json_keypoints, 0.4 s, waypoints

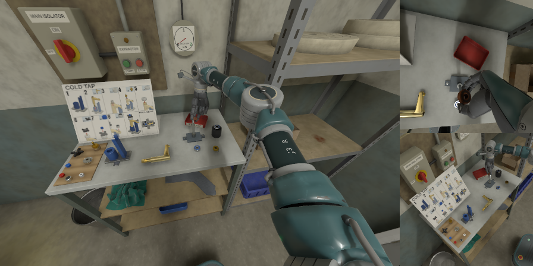R 667 -170 131, -52 44 -73, 58 -45 -68, 32, tips 15 22 125, 24 68 126, 6 69 126, -10 40 66, -21 39 60. Camera 135 -29 524, 71 -23 -67, -31 -95 0
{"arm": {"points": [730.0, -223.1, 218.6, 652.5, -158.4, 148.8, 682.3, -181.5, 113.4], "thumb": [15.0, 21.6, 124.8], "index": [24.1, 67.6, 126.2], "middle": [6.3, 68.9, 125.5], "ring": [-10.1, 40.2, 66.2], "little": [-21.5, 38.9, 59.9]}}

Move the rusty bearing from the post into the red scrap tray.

{"arm": {"points": [730.2, -223.2, 218.4, 657.9, -162.6, 142.4, 677.1, -177.5, 119.6], "thumb": [15.9, 37.5, 121.4], "index": [23.2, 56.5, 123.2], "middle": [6.3, 60.7, 122.8], "ring": [-10.1, 40.2, 65.2], "little": [-21.0, 39.0, 59.6]}}
